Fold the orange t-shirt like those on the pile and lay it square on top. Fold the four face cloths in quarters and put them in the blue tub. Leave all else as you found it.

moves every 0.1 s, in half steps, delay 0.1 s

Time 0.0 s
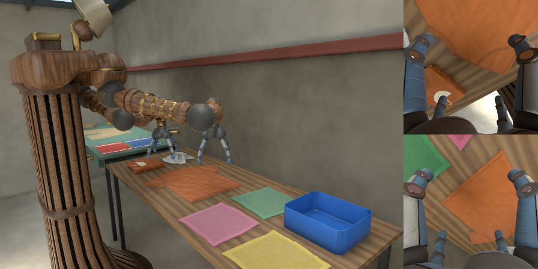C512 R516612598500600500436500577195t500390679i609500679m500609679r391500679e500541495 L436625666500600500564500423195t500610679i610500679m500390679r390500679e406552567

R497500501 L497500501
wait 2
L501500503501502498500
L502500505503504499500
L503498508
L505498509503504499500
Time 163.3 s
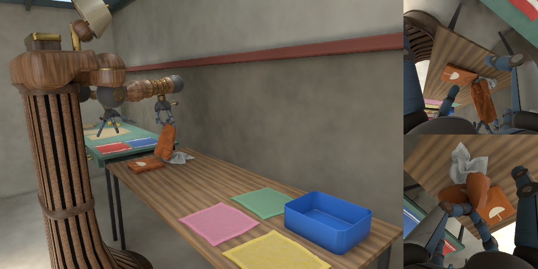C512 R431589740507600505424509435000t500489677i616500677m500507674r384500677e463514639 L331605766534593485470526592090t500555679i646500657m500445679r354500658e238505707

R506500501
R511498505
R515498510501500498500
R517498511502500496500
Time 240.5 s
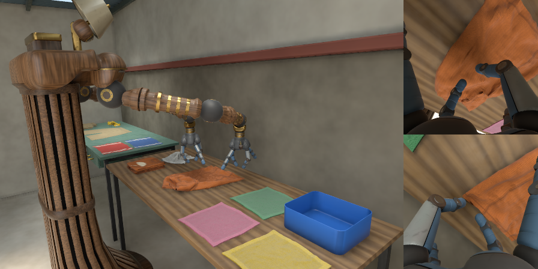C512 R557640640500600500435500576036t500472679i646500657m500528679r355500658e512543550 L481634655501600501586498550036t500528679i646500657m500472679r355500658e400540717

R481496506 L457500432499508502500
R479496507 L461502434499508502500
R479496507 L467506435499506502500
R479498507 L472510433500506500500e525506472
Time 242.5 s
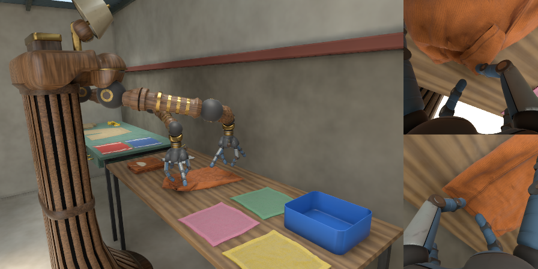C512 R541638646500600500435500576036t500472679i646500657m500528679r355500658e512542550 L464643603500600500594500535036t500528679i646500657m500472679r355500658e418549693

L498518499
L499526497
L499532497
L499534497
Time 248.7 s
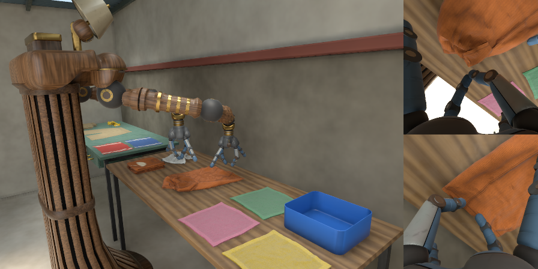C512 R541638646500600500435500576036t500472679i646500657m500528679r355500658e512542550 L469614611500600499579500562000t500507679i640500663m500491680r360500663e416535700

L492532485501510498500t500510500i508500493m500493499r491500492
L491540482501510498500t500505500m500497499r495500496
L487546480502512496500t500508500i504500496m500492500r496500496
L488550479502514496500t500503500m500496500
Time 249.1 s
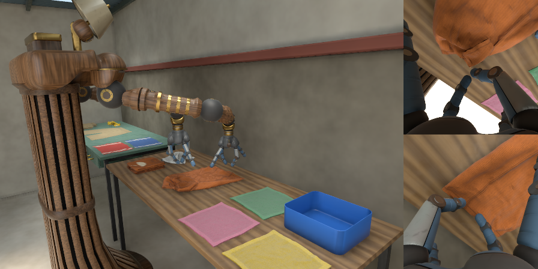C512 R541638646500600500435500576036t500472679i646500657m500528679r355500658e512542550 L468621608501600500583499556007t500514678i645500659m500488678r357500660e417539698

L488552479502514496500t500507500m500492500r498500498e506520483
L489556481502514496500t500503500m500496500e507518481
L490558484502516496500t500506500m500493500
L489558486500516496500t500503501m500496501
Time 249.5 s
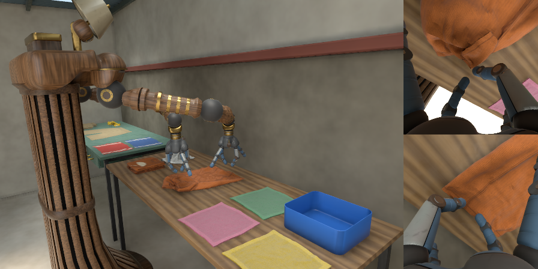C512 R541638646500600500435500576036t500472679i646500657m500528679r355500658e512542550 L466632603503600502588497547019t500519678i646500658m500481678r354500657e419544694

L492558489500516496500t500506500m500493500
L491558491502514496500t500503500m500496500
L492556494501508498500t500506500m500494500
L493552496501504498500t500504500
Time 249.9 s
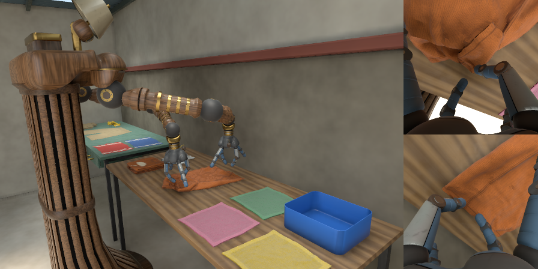C512 R541638646500600500435500576036t500472679i646500657m500528679r355500658e512542550 L464645601505600502593494536030t500525679i646500658m500475678r354500657e419550691

L495548497e497520492
L496542498e497518492
L496536500e495518496
L497528501498500499500t500498500m500502500e496512498
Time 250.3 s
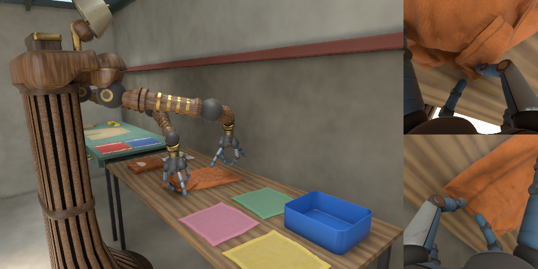C512 R541638646500600500435500576036t500472679i646500657m500528679r355500658e512542550 L464656600506600503594494534038t500529679i646500658m500471679r354500657e418555688

L499516502t500495498i498500502m500507497r502500502e498506499
L502504501t500498500i501500500m500502500r501500500e498504499
L502500501501500498500t500498500i500500501m500503499
L504502502t500494497i495500504m500509496r505500504
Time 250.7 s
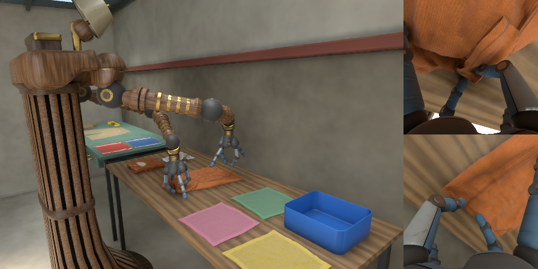C512 R541638646500600500435500576036t500472679i646500657m500528679r355500658e512542550 L464659600506600502594494534030t500525678i645500658m500475677r355500659e418557688

L504502502501500498500t500497501i499500500m500503501r498500499
Li502500498
L501500503500500496500t500500502m500499503
L503500504t500497501m500503501
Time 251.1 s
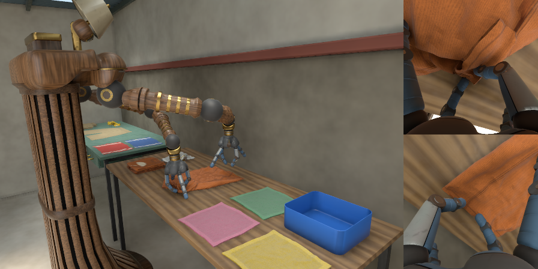C512 R541638646500600500435500576036t500472679i646500657m500528679r355500658e512542550 L465659600507600503594493534023t500522678i644500659m500479678r354500658e418557687

L504502502502500496500t500496501m500505500
L502502501m500505500
L502502501502500496500t500496500m500505500
L501502503t500493496i497500503m500512494r502500502
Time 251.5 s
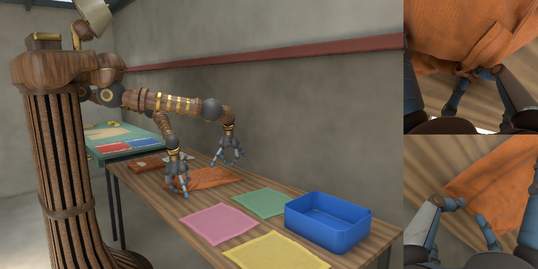C512 R541638646500600500435500576036t500472679i646500657m500528679r355500658e512542550 L466659601509599503593490534016t500518679i646500657m500482679r354500657e418557688

L501502503500500496500t500485492i493500506m500522487r506500505
L502502501500500496500t500481488i493500506m500527481r509500508
L500500500502500496500i492500506m500521485r509500507
Lt500485491i492500506r508500506
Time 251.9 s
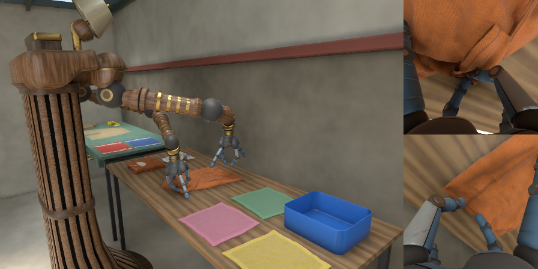C512 R541638646500600500435500576036t500472679i646500657m500528679r355500658e512542550 L467660601512599504593487534001t500511676i641500662m500491675r359500662e418557688

Li492500506r508500506
Li492500505r508500505
Li492500505r508500505
Li492500505
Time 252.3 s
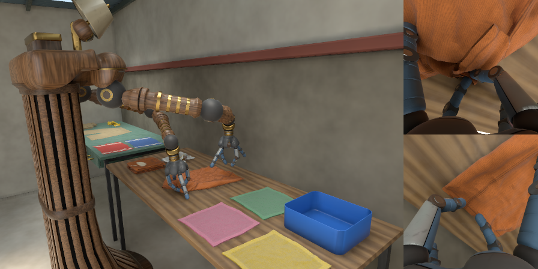C512 R541638646500600500435500576036t500472679i646500657m500528679r355500658e512542550 L467659601513599505593486534000t500510676i633500668m500490675r368500669e418556688

Li492500505r507500504
Li491500505r506500503
Li492500504r506500503
Li494500503r504500502
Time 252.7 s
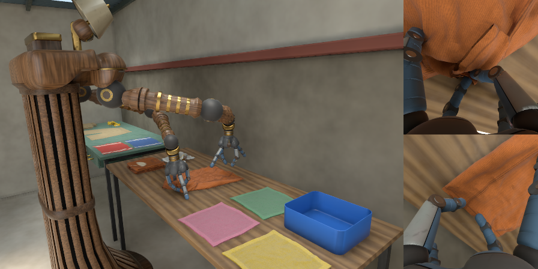C512 R541638646500600500435500576036t500472679i646500657m500528679r355500658e512542550 L467659601513599505593486534000t500510676i623500674m500490675r377500674e418556688

Li495500502r504500502
Lr504500502
Lr503500501
hold
Lr502500500
L497500501
L499488502498498504500
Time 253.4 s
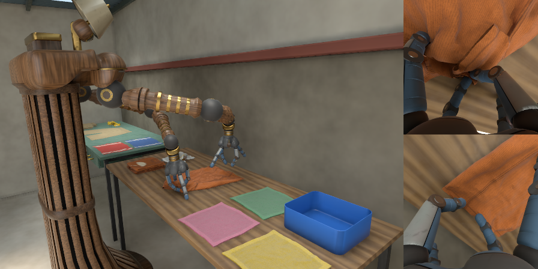C512 R541638646500600500435500576036t500472679i646500657m500528679r355500658e512542550 L467659601513599505593486534000t500510676i616500677m500490675r384500677e418556688

L501472503497496505500
L502458505496496507500
L503450508495496511500
L504444511496494513500e502472514
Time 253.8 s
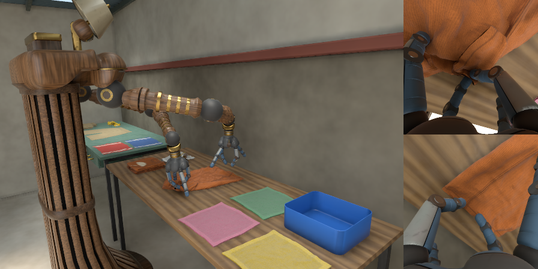C512 R541638646500600500435500576036t500472679i646500657m500528679r355500658e512542550 L468654602509600503593490536000t500510676i616500677m500490675r385500677e418554689

L504440511497492512500e506466510
L504434511497490510500
L502432510497488505500m500522485
L500432513499484502500
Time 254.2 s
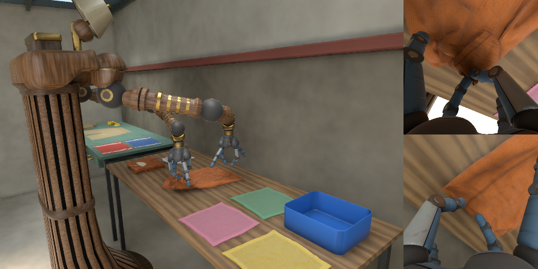C512 R541638646500600500435500576036t500472679i646500657m500528679r355500658e512542550 L469641604501600500591499542000t500510676i616500677m500490675r385500677e418547692

L500432513500484500500
L500434513500484500500e499464515
L500438513500486500500e500462513
L499442515499486502500
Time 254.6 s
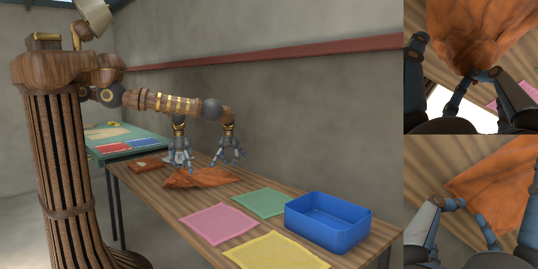C512 R541638646500600500435500576036t500472679i646500657m500528679r355500658e512542550 L469625607501600500585499552000t500510676i616500677m500490675r385500677e418541696

L499448515499488502500
L499458511502490501500
L498468508502492501500
L497482505
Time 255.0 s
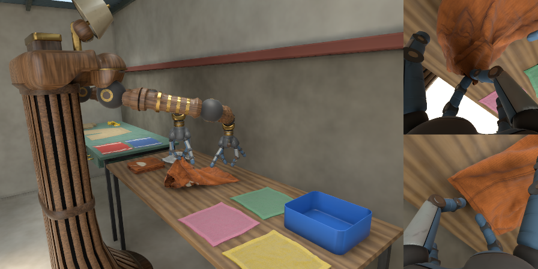C512 R541638646500600500435500576036t500472679i646500657m500528679r355500658e512542550 L470614610500600500580500560000t500510676i616500677m500490675r385500677e417535699

hold
hold
hold
L496500498
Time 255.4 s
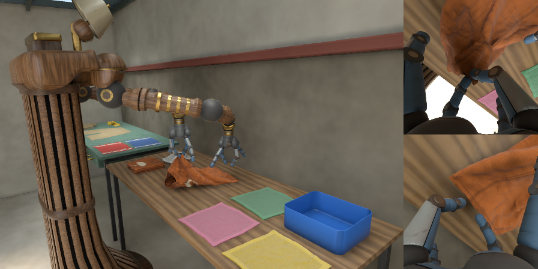C512 R541638646500600500435500576036t500472679i646500657m500528679r355500658e512542550 L470612610500600500579500562000t500510676i616500677m500490675r385500677e417534699

hold
hold
hold
hold
R497500501500494500500
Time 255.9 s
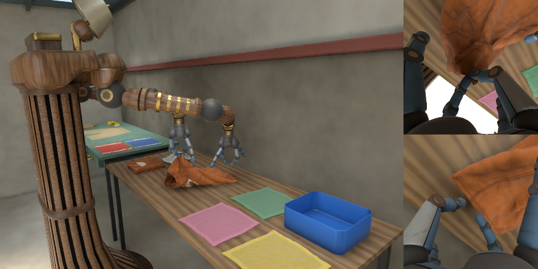C512 R541638646500600500435500576036t500472679i646500657m500528679r355500658e512542550 L470612610500600500579500561000t500510676i616500677m500490675r385500677e417534699

R497502501500488500500
R497504501500482500500
R497506501500478500500
R496506503500476500500e500496509
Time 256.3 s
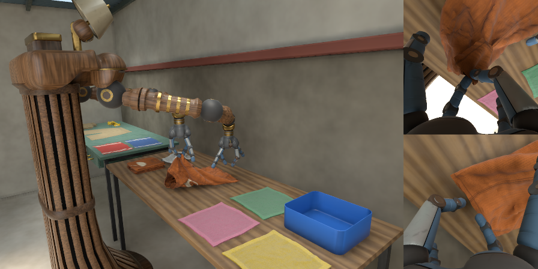C512 R541639646500600500428500569036t500472679i646500657m500528679r355500658e512543550 L470612610500600500579500561000t500510676i616500677m500490675r385500677e417534699

R495506502500474500500
R496504503501472498500
R497506501501470498500
R497508501500468500500
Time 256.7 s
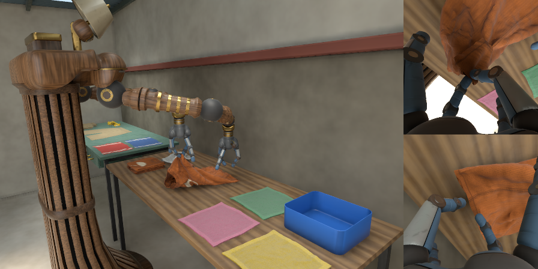C512 R541640647500600500415500553036t500472679i646500657m500528679r355500658e512542551 L470612610500600500579500561000t500510676i616500677m500490675r385500677e417534699

R496508503500468500500
R496508505500466500500e500496509
R496508503500464500500
R496506503500464500500
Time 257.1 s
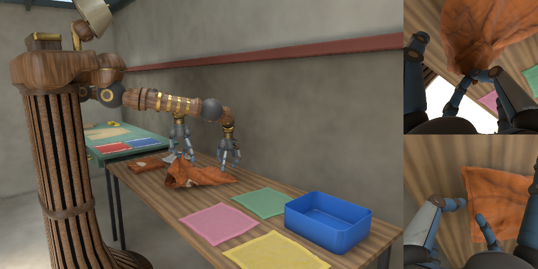C512 R540642647500600500404500529036t500472679i646500657m500528679r355500658e512542551 L470612610500600500579500561000t500510676i616500677m500490675r385500677e417534699

R496506503500464500500
R496508503501464498500
R496508503501464498500
R496508503500464500500e500496509
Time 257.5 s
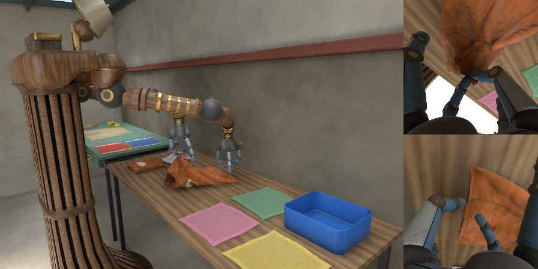C512 R540644648500600500400500501036t500472679i646500657m500528679r355500658e512543552 L470612610500600500579500561000t500510676i616500677m500490675r385500677e417534699

R496508503500464500500
R497508501500466500500
R497508501500468500500
R496506503500468500500
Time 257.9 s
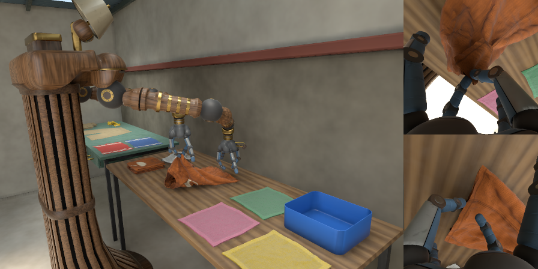C512 R540646648500600500403500475036t500472679i646500657m500528679r355500658e512543553 L470612610500600500579500561000t500510676i616500677m500490675r385500677e417534699

R496506503500468500500
R496506503500472500500
R496506503501474498500
R496506503501476498500e500496509
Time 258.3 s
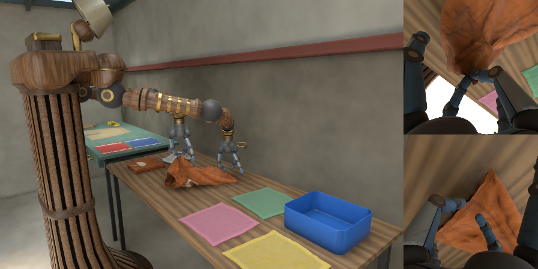C512 R540647649500600500412499453036t500472679i646500657m500528679r355500658e511544554 L470612610500600500579500561000t500510676i616500677m500490675r385500677e417534699

R497504501500478500500
R497502501500482500500
R497504501500486500500
hold
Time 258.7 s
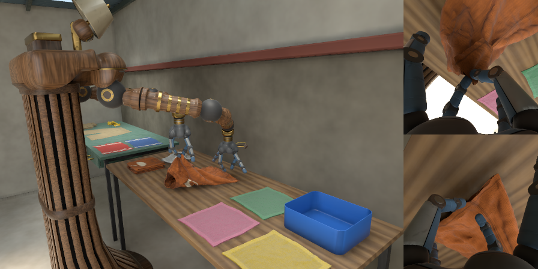C512 R540648649500600500420500440036t500472679i646500657m500528679r355500658e511543555 L470612610500600500579500561000t500510676i616500677m500490675r385500677e417534699

R497500501500498500500
hold
hold
R496508498501500498500
R496518498503500495500
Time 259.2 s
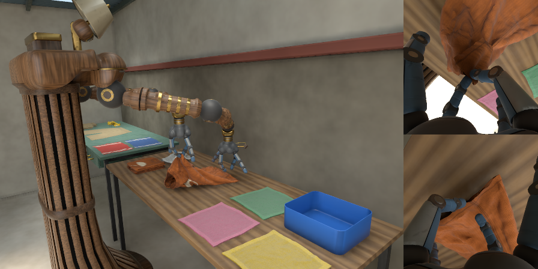C512 R540648649500600500422500438036t500472679i646500657m500528679r355500658e511543555 L470612610500600500579500561000t500510676i616500677m500490675r385500677e417534699

R496524498504500493500
R496526498505500494500
R496528498505500494500
R496530498505498494500
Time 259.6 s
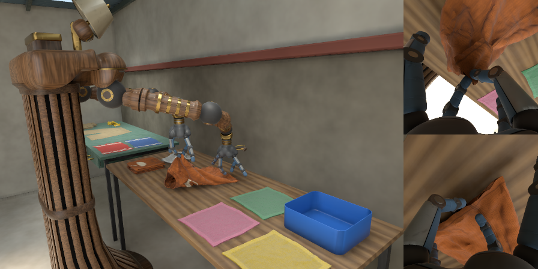C512 R540654649504600503422505438036t500472679i646500657m500528679r355500658e511546553 L470612610500600500579500561000t500510676i616500677m500490675r385500677e417534699

R496526498505498494500
R496520500504500495500t500503500m500498500
R496510498502500496500t500503499i499500501m500496499r500500501
R495502497502500496500t500508496i493500506m500489495r505500504e502496496
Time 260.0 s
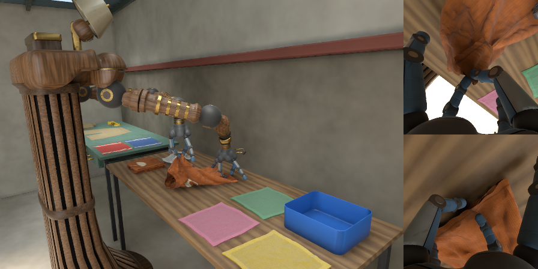C512 R539659649507600506422510438034t500473679i646500657m500527678r355500658e510550551 L470612610500600500579500561000t500510676i616500677m500490675r385500677e417534699

R493500496t500503500i499500500m500497501r499500500e502496496
R493500496501500498500t500502499i499500500m500498499r500500501e500500496
R493500496502500496500t500506498i497500502m500492496r504500503e501498494
R493500496504500497500t500515492i495500504m500479487r508500506
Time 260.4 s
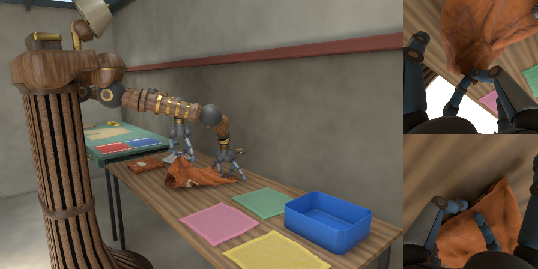C512 R539659648509599507423512438024t500478677i643500659m500521677r354500658e510549550 L470612610500600500579500561000t500510676i616500677m500490675r385500677e417534699

R495500496504500497500t500517491i493500505m500477486r510500508
R493500496502500496500t500511494i492500506m500484491r506500504
R490500497502500496500i492500506m500491496r503500502
R493500496504500495500t500506497i492500505r501500501
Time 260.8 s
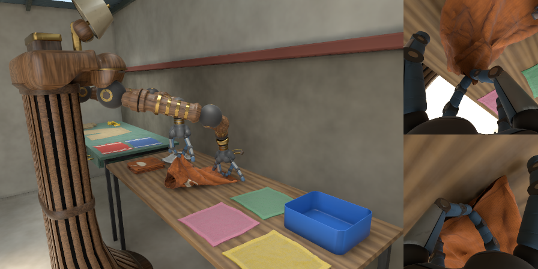C512 R538659647512599509423515438000t500489672i635500665m500507669r370500671e511549547 L470612610500600500579500561000t500510676i616500677m500490675r385500677e417534699

R494500495504500495500t500508496i492500505m500490495
R493500496502500496500t500512495i492500505m500488494r498500498
R494500499502500496500t500513494i493500504m500488494r499500499
R494500499i493500504m500486493
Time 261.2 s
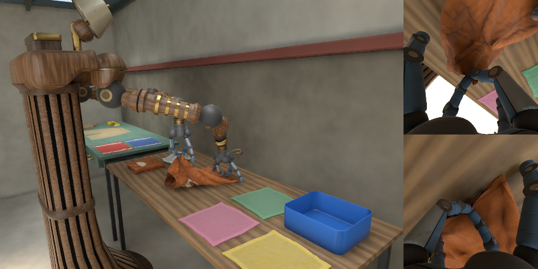C512 R537659647515598511423518438000t500489675i626500671m500506670r372500672e510549544 L470612610500600500579500561000t500510676i616500677m500490675r385500677e417534699

R496500498500500500500t500514492i493500504m500485491
Ri494500503m500484490
Ri494500503
hold
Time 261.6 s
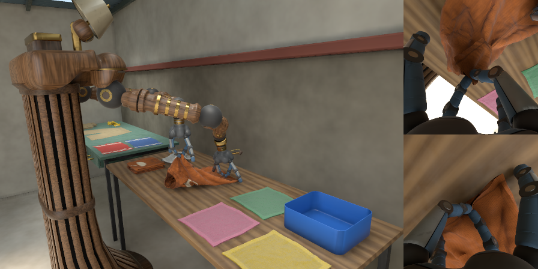C512 R537659646515598512423519439000t500490676i618500675m500506672r375500674e510549544 L470612610500600500579500561000t500510676i616500677m500490675r385500677e417534699

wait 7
Rt500514491
R498494499499500502500
R497484501498500504500
R497474501496500505500
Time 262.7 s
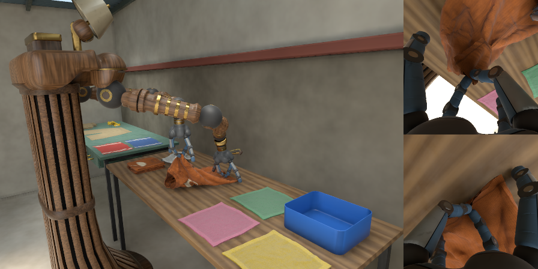C512 R537659646514598511423518438000t500490676i616500677m500506673r375500674e511549544 L470612610500600500579500561000t500510676i616500677m500490675r385500677e417534699

R495466502494500508500
R496460503493500510500
R497458501491500509500
R495458502491500509500
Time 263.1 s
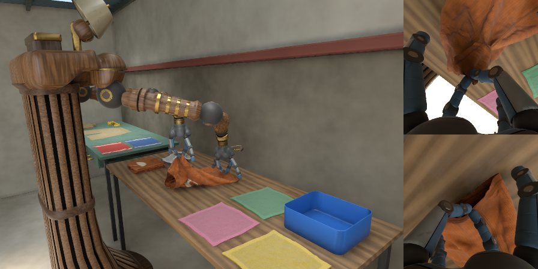C512 R536652646509599508422512438000t500490676i616500677m500506673r375500674e511545545 L470612610500600500579500561000t500510676i616500677m500490675r385500677e417534699

R495460502493502510500e506474525
R497466501493502510500e504476520
R497470501494500508500
R497480501496500505500
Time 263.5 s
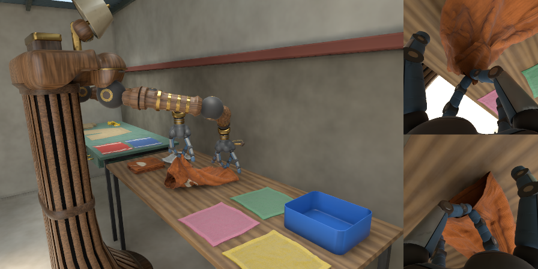C512 R536643646502600502421503438000t500490676i616500677m500506673r375500674e512539549 L470612610500600500579500561000t500510676i616500677m500490675r385500677e417534699

R498490499
hold
hold
hold
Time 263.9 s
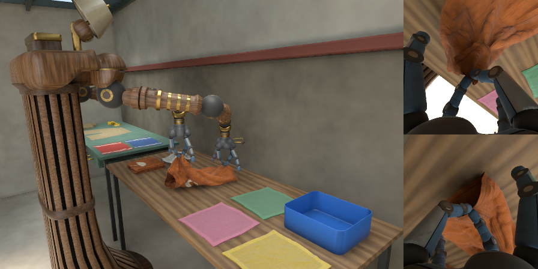C512 R535641646500600500421500438000t500490676i616500677m500505672r375500674e513538550 L470612610500600500579500561000t500510676i616500677m500490675r385500677e417534699

hold
R497500501
hold
hold
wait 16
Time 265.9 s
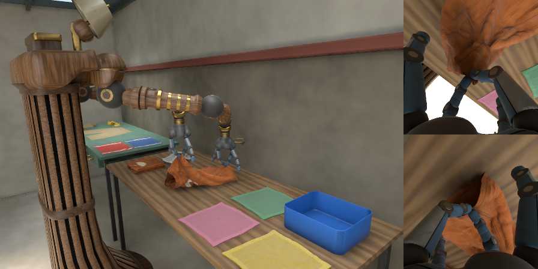C512 R535641646500600500421500438000t500490676i616500677m500505672r375500674e513538550 L470612610500600500579500561000t500510676i616500677m500490675r385500677e417534699

hold
hold
hold
hold
